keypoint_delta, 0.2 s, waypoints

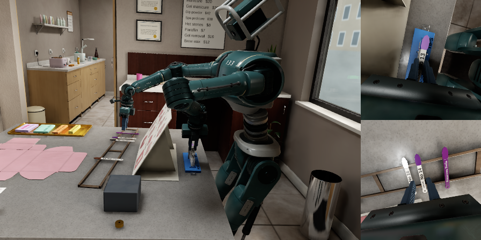R -284 468 1438, -10 100 1, 5 -1 100, 29. L 81 466 1176, -1 94 35, 100 0 4, 12. Base. Camera 547, 1 28 96, 100 -5 0

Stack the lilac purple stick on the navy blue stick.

R500508500 L500507500488500499512500501 B500500500
